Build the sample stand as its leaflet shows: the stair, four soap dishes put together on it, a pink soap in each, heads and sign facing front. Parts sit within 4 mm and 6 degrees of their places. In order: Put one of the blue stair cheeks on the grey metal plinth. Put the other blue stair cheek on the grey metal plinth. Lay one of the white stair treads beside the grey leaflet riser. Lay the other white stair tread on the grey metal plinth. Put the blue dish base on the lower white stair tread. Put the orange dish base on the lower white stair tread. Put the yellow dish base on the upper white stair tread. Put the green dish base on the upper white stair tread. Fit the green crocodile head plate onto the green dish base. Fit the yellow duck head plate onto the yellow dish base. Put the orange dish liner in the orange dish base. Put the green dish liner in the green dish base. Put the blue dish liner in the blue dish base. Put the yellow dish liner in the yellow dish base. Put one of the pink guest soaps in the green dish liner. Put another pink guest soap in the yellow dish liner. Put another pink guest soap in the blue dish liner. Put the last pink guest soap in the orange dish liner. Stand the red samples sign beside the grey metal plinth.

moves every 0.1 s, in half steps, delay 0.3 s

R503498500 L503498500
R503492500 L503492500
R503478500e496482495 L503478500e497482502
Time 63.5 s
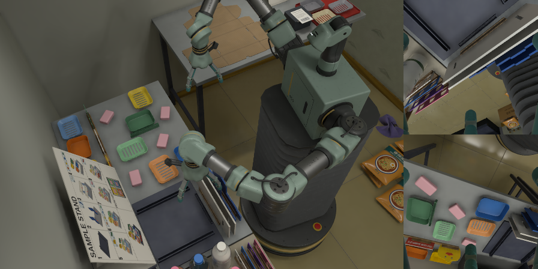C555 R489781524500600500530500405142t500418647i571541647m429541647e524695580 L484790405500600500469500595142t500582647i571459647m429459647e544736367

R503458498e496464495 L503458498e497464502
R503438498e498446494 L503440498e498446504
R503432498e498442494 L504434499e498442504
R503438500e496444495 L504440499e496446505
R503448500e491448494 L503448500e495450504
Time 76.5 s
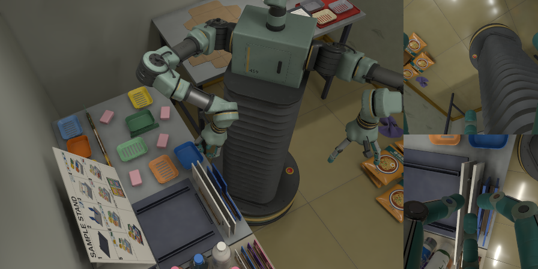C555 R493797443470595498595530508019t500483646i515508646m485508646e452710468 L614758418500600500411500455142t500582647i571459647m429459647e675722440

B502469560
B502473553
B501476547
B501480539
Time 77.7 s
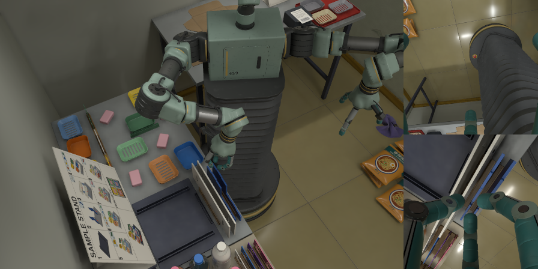C555 R501797429473595487586530541019t500483646i515508646m485508646e454710436 L623758449500600500432501426142t500582647i571459647m429459647e671722495

hold
R506506501
R516516498500498500500
R531542494
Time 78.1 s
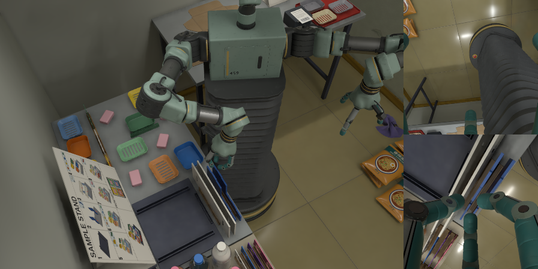C555 R502797429472595487586530541019t500483646i515508646m485508646e454710436 L624758449500600501433501426142t500582647i571459647m429459647e671722495

R536566491498496501500
R536580491
R528580491
R519566496499498498500
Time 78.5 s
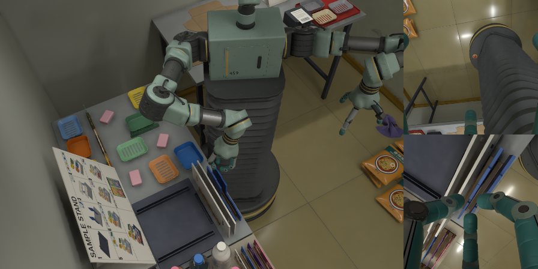C555 R506802428472595487585531542019t500483646i515508646m485508646e459715434 L623758449500600500432501426142t500582647i571459647m429459647e671722495

R512550499499498498500
R506530501
R501514502
hold
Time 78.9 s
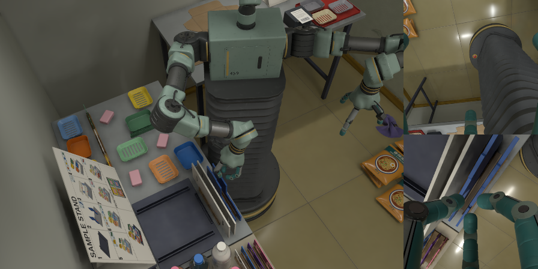C555 R510814426472595486585531543019t500483646i515508646m485508646e464725431 L624758449500600501432501426142t500582647i571459647m429459647e671722495

hold
hold
hold
hold
R496498501
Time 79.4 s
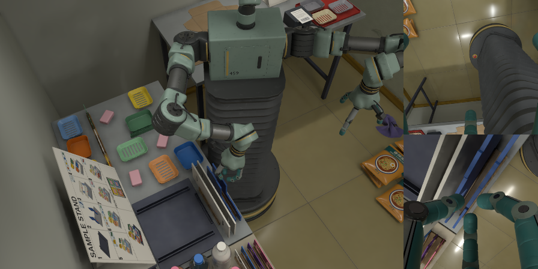C555 R510816426472595486585531543019t500483646i515508646m485508646e465726431 L624758449500600501432501426142t500582647i571459647m429459647e671721495

hold
hold
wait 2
R500514503
R501530502500498500500
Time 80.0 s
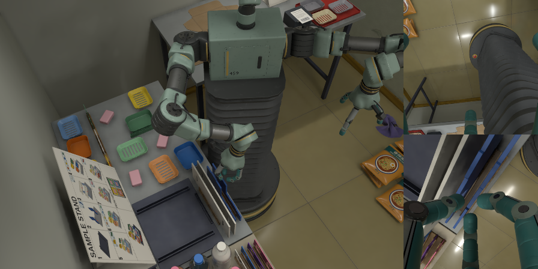C555 R510816426472595486585531543019t500483646i515508646m485508646e465726431 L623758449500600501432501426142t500582647i571459647m429459647e671722495

R502544503
R500548503
R500546503
R498542504
R500528503
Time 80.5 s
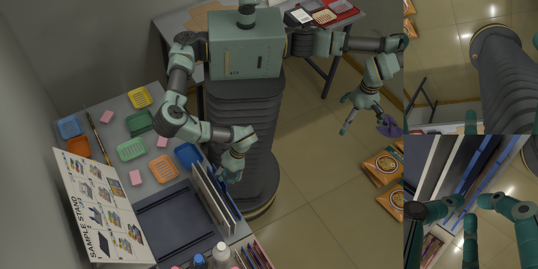C555 R511821426472595486584531544019t500483646i515508646m485508646e466731430 L623758449500600500432501426142t500582647i571459647m429459647e671722495

hold
hold
hold
hold
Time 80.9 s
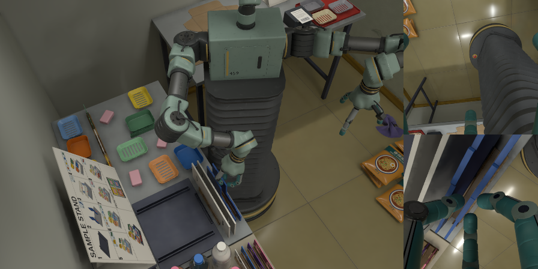C555 R511828426472595486584531544019t500483646i515508646m485508646e466736430 L623758449500600501432501426142t500582647i571459647m429459647e671722495

Rt500505500i496498500m504498500
R497498502
Rt500505500
Rt500499500i496498500m504498500
Rt500499500i496497500m504498500
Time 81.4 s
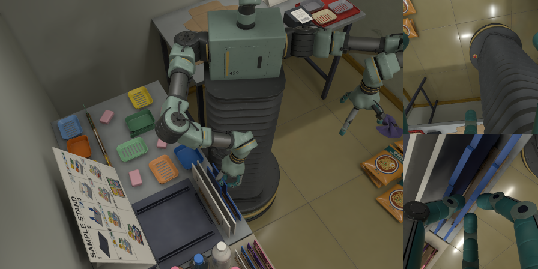C555 R511828426473595486584531544013t500486647i513507646m487507646e466736430 L623758449500600500432501426142t500582647i571459647m429459647e671722495

Ri496497500m504497500
Ri495497500m504497500
Ri495497500m505497500
Ri495496499m505497499
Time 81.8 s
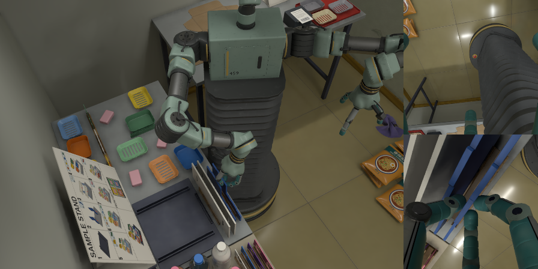C555 R511828426473595486584531544009t500485647i510506647m491506647e466736430 L623758449500600501432501426142t500582647i571459647m429459647e671722495

Rt500506498i496497497m504497497
Rt500511495i490494493m510494493
Rt500516492i484490488m515491488
R498486501500500497500
